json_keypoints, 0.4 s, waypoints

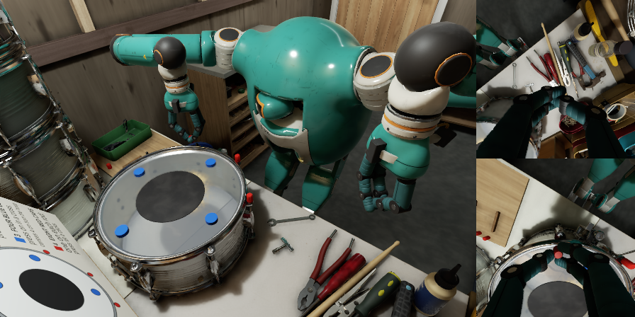R 357 -159 952, 0 0 -100, -53 85 0, 1, tips 0 -10 145, 12 11 147, -12 5 146. L 370 349 1028, 1 1 -100, 61 80 1, 0, tips 0 -1 139, 12 7 141, -12 0 145. Base. Camera 718 385 1378, -55 -54 -64, -65 75 -7
{"right": {"points": [357.2, -158.7, 1071.7, 363.0, -167.8, 951.7, 352.0, -150.3, 951.7], "thumb": [0.0, -9.5, 144.8], "index": [11.5, 11.0, 146.6], "middle": [-11.5, 5.3, 145.6]}, "left": {"points": [368.9, 348.5, 1148.4, 376.2, 357.3, 1028.5, 364.1, 341.4, 1028.3], "thumb": [0.0, -0.7, 139.3], "index": [11.5, 7.3, 140.7], "middle": [-11.5, 0.5, 145.4]}, "base": [0.0, 0.0, 0.000]}

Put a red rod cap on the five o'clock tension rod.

{"right": {"points": [347.7, -146.8, 1064.0, 352.5, -155.0, 943.9, 342.0, -137.9, 944.0], "thumb": [0.0, -3.0, 141.8], "index": [11.5, 2.0, 142.6], "middle": [-11.5, 4.9, 146.1]}, "left": {"points": [368.9, 348.4, 1148.5, 376.2, 357.1, 1028.6, 364.1, 341.2, 1028.4], "thumb": [0.0, 6.9, 142.3], "index": [11.5, -5.8, 147.3], "middle": [-11.5, -6.8, 148.3]}, "base": [-0.1, -0.1, 0.000]}
